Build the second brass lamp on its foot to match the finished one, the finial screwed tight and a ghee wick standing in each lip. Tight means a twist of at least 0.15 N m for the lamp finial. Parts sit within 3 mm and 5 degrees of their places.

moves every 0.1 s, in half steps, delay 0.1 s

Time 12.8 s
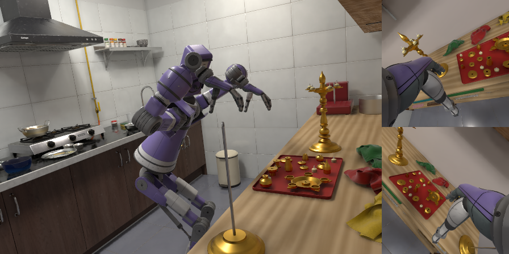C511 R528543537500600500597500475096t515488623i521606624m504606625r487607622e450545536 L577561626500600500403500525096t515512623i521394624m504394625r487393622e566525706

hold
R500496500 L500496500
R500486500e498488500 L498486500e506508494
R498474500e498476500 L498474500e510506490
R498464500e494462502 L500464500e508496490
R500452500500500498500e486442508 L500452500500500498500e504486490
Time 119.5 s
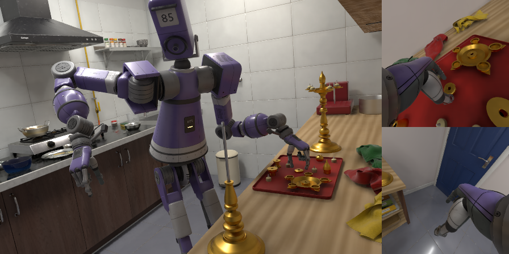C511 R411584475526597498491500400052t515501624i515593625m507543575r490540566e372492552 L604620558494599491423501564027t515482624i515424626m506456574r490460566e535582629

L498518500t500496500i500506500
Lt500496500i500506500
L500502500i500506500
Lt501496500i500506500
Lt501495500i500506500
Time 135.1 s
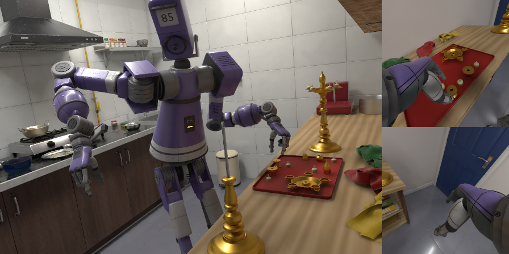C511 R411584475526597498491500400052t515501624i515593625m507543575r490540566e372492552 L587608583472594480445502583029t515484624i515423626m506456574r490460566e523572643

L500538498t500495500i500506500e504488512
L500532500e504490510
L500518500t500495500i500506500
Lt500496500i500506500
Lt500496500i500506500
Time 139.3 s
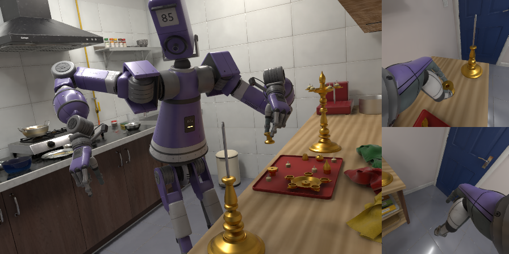C511 R411584475526597498491500400052t515501624i515593625m507543575r490540566e372492552 L558560493467594493481501598014t516474624i516434625m507455563r489457556e591561577

L453446413498514500500
L451444414498512500500
L453444417498512500500
L453442417498512500500
L451442416498512502500
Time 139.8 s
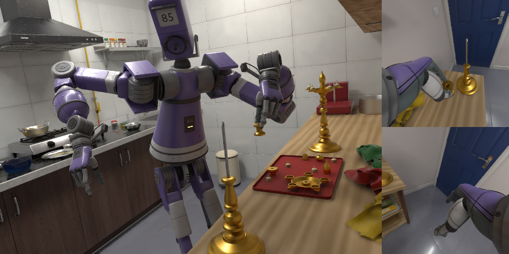C511 R411584475526597498491500400052t515501624i515593625m507543575r490540566e372492552 L545546470466594496492501600014t516474624i516434625m507455563r489457556e584550548

L451442416498512500500e470422429
L451442416498512500500e478404439
L453442417498510500500e464406443
L456446421498510502500e446420444
L458448425498510502500
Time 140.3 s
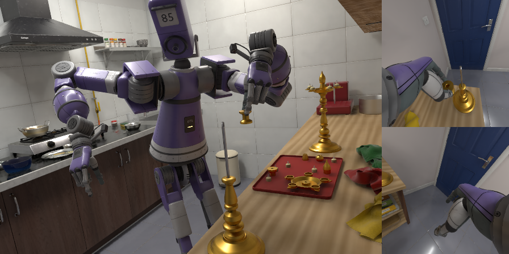C511 R411584475526597498491500400052t515501624i515593625m507543575r490540566e372492552 L532531448466594500503501600014t516474624i516434625m507455563r489457556e574529529

L468462443498508502500
L477472461e467456479
L491486480498502500500e488472494
L498494492e500484500
hold
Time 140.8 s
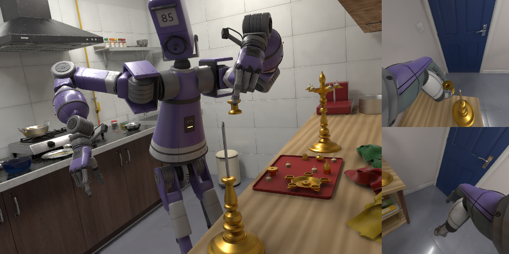C511 R411584475526597498491500400052t515501624i515593625m507543575r490540566e372492552 L525522435466594502510501600014t516474624i516434625m507455563r489457556e563515520

hold
L500498500
hold
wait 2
L486502502e502496502
L470506503e502494502
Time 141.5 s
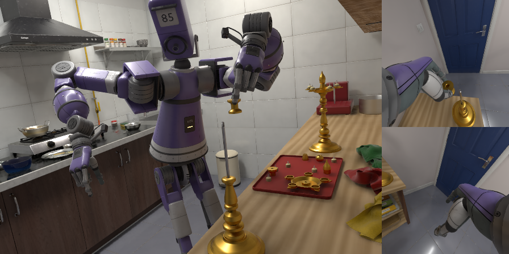C511 R411584475526597498491500400052t515501624i515593625m507543575r490540566e372492552 L524522435466594502510502600014t516474624i516434625m507455563r489457556e563514521

L460510503e498498500
L460514503e496500498
L474518503e502504502
L490520502e508506504
L500524500e510510504
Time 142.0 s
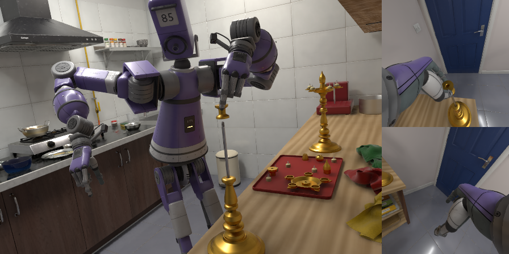C511 R411584475526597498491500400052t515501624i515593625m507543575r490540566e372492552 L516525436466594502510502599014t516474624i516434625m507455563r489457556e563513521

L502520500e506512502
Le502508502
L500502500
hold
hold
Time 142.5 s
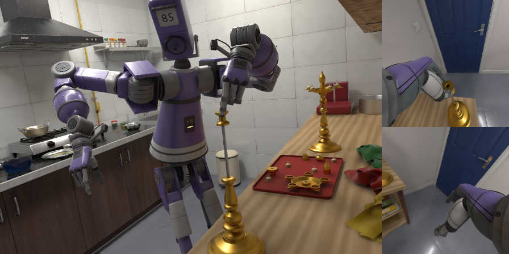C511 R411584475526597498491500400052t515501624i515593625m507543575r490540566e372492553 L516529436466594502510502599014t516474624i516434625m507455563r489457556e564515521

L500516500
L500538500
L502566500
L500586500
L500604500
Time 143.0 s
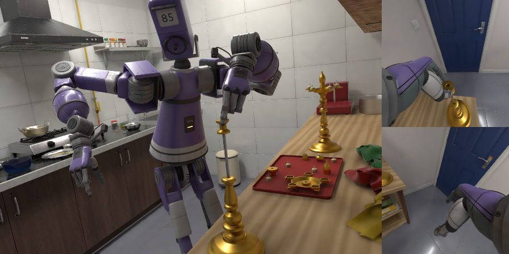C511 R411584475526597498491500400052t515501624i515593625m507543575r490540566e372492552 L516539436466594502510502599014t516474624i516434625m507455563r489457556e565524522

L500604500e508558516
L500590502e506546514
L500568502e502534512
L500548500
L500534500t502473491i504528489
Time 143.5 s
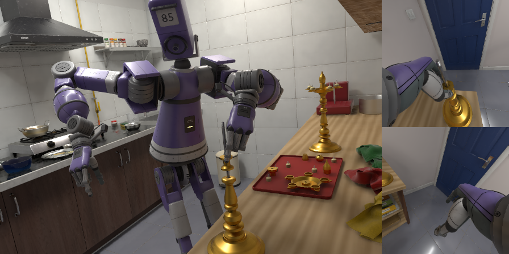C511 R411584475526597498491500400052t515501624i515593625m507543575r490540566e372492552 L516560436466594502510502599014t516474624i516434625m507455563r489457556e566534525

L500518500t500490498i501510498
Lt500501500i499500500
Lt501501500i498499500
Lt501502500i499499500
Lt501502500i500498500
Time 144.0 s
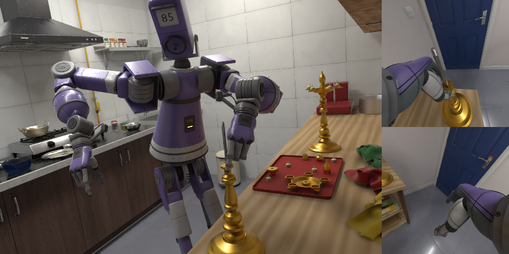C511 R411584475526597498491500400052t515501624i515593625m507543575r490540566e372492552 L516565436466594502510502599019t516477624i516432626m507455563r489457556e566536526

Lt500505499i499495499m500501502r500501502
Lt500508500i500490499m500501506r500501505
Lt499506500i499493499m500502507r501503506
Lt499502500m500501507r501502506
Lm500500506r500501505
Lr500500504
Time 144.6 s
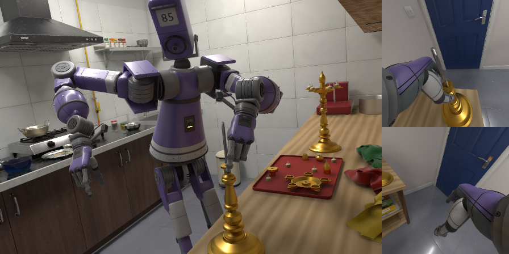C511 R411584475526597498491500400052t515501624i515593625m507543575r490540566e372492552 L516565436466594502510502600028t515483624i515423625m507457571r490460563e566536526

hold
hold
Le496510500
Le484526500
Lm500500501e472538501
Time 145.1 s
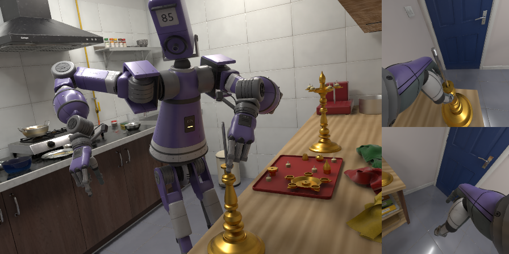C511 R411584475526597498491500400052t515501624i515593625m507543575r490540566e372492552 L516565436466594502510502600028t515483624i515423625m507457574r490460566e566537526

L498498500e464540501
Le462538501
Le460534499
Le464526499
hold
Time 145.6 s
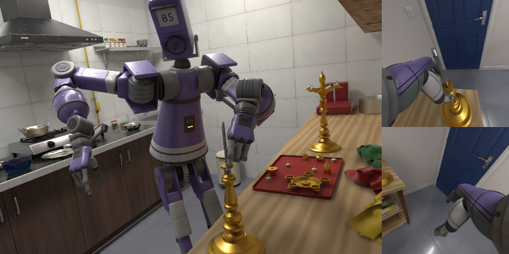C511 R411584475526597498491500400052t515501624i515593625m507543575r490540566e372492552 L516565436466594502510502600028t515483624i515423625m507457574r490460566e555548526

hold
L500500500
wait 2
L516494498e514490500
L536486499e534478503
L562470508e558468510
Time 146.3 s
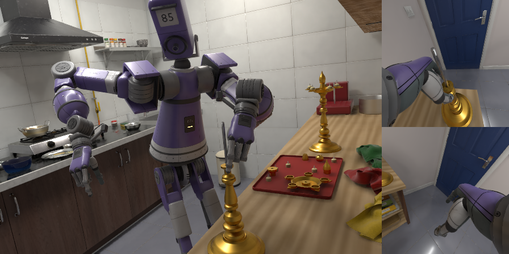C511 R411584475526597498491500400052t515501624i515593625m507543575r490540566e372492552 L517564436466594502510501599028t515483624i515423625m507457574r490460566e555547526

L571456524500500502500e565472518
L550442562502504508500
L519434595502506512500
L505430614502506514500e572506554
L498430618504506514500e570496554
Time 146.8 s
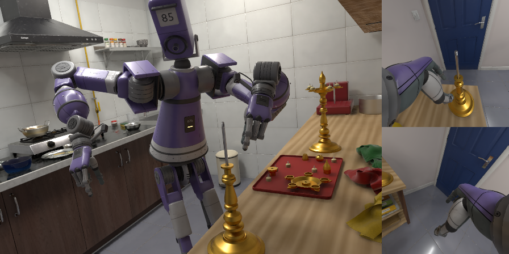C511 R411584475526597498491500400052t515501624i515593625m507543575r490540566e372492552 L529552447462592502512502599028t515483624i515423625m507457575r490460566e571545533

L498432620506506514500
L500432620506506514500t500501500
L508436622504508514500
L518444625504508514500
L536458625506508516500
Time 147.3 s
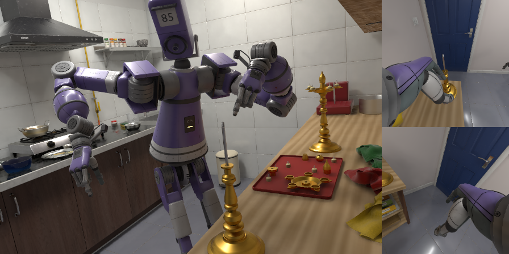C511 R411584475526597498491500400052t515501624i515593625m507543575r490540566e372492552 L530533482451587506516503599029t515483624i515423625m507457575r490460566e588545549

L552474622506504516500
L571492614504488510500
L585510611502470502500
L595526597502462500500e527520653
L602540583504462498500i500499500e507524658
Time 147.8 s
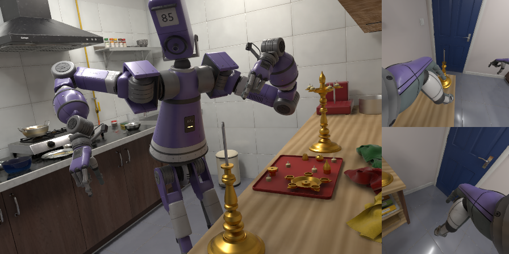C511 R411584475526597498491500400052t515501624i515593625m507543575r490540566e372492552 L545529509443582502507502600029t515484624i515423625m507457575r490460566e598548573

L606552569504464498500e485526648
L612558563502466496500e466534633
L610562557502468498500e451546601
L612564559502466496500t500501500e442552580
L608566561502464496500e436552564
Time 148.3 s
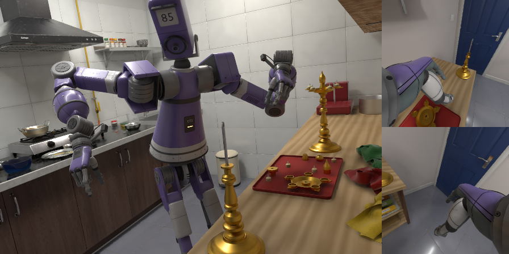C511 R411584475526597498491500400052t515501624i515593625m507543575r490540566e372492552 L572541527446583485475502597029t515484624i515422625m507457575r490460566e593557609

L602568563502462496500e432548554
L600572569504458496500e429546548
L598576575504456496500
L590576577504454496500
L586582581506454496500
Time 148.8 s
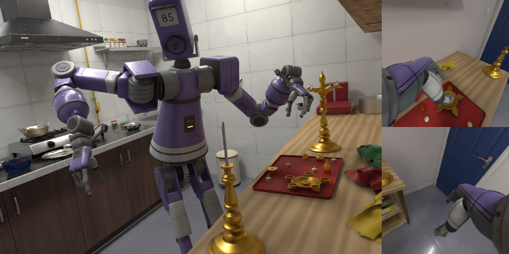C511 R411584475526597498491500400052t515501624i515593625m507543575r490540566e372492552 L599559543457584469444502583030t515484624i515422625m507457575r490460566e575570623

L579586584508454494500
L573588586510454494500
L565586588512456494500
L561590592514454494500
L553592594514452494500
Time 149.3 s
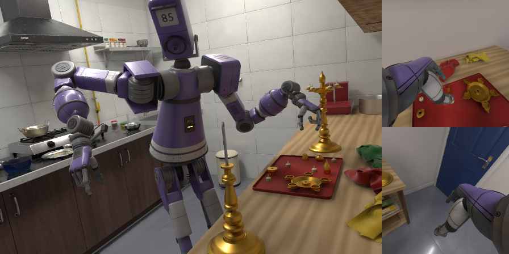C511 R411584475526597498491500400052t515501624i515593625m507543575r490540566e372492552 L620580564474588460416500554030t515484624i515422625m507457575r490460566e558576630

L547592593514450494500
L539588589512452494500
L530578579512458494500
L518560561510468496500e463518483
L511540540508480496500
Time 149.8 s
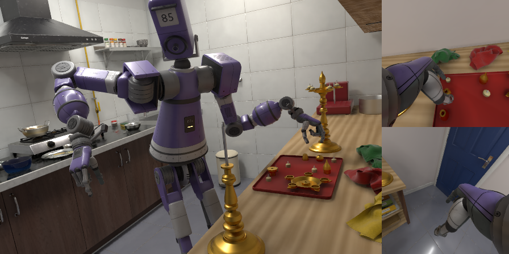C511 R411584475526597498491500400052t515501624i515593625m507543575r490540566e372492552 L633603588495593464401501514030t515484624i515422625m507457575r490460566e542581629

L505522520504488498500
L502510510
hold
L500502502
L500502500
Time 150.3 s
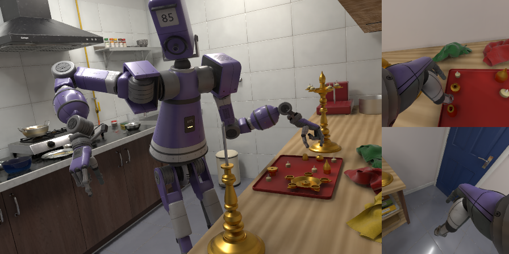C511 R411584475526597498491500400052t515501624i515593625m507543575r490540566e372492552 L634607592499594466400502507030t515484624i515422625m507457575r490460566e541582628

hold
hold
L504508492
L509516482
L513524472
L515532468
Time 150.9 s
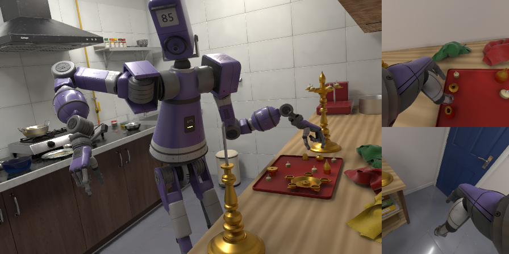C511 R411584475526597498491500400052t515501624i515593625m507543575r490540566e372492552 L635609589499594466400501507030t515484624i515422625m507457575r490460566e541583627

L511542476
L504544490t500497500i500502500
L500540498t500495500i500504500
L500530500
L500518500t500496500i500504500
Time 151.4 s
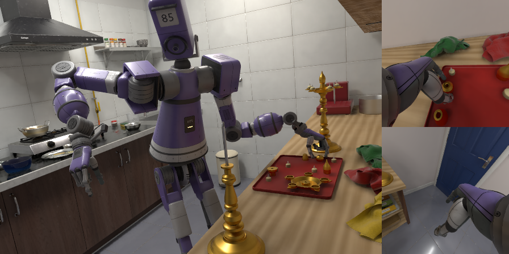C511 R411584475526597498491500400052t515501624i515593625m507543575r490540566e372492552 L637620586499594466400501507025t515481624i515425625m507457575r490460566e542585623

Lt500497500i500504500
Lt500497500
Lt500497500i500503500
Lt500497500i500504500
Lt500497500
Lt500501500i500504500
Lt501489498i502511498m500500498r500500499
